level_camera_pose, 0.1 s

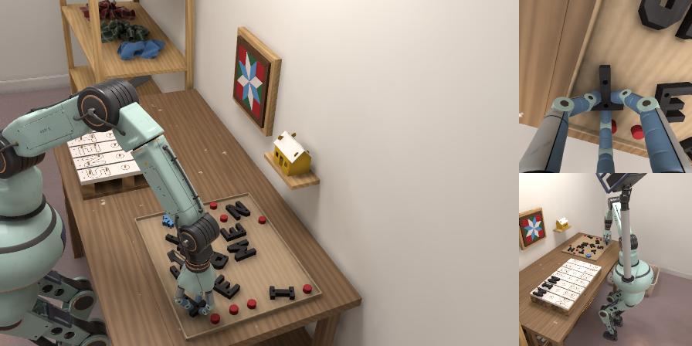R -62 1056 872, 0 100 1, 93 0 36, 16, tips 0 -14 147, 14 8 146, -16 10 147. Base. Camera 1077, 6 58 81, 100 -9 0
R485764468500600501593500536016t500500500i500500500m500500500 B500500500

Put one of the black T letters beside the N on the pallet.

R485764468500600501593500536001t500506497i493496496m508493496
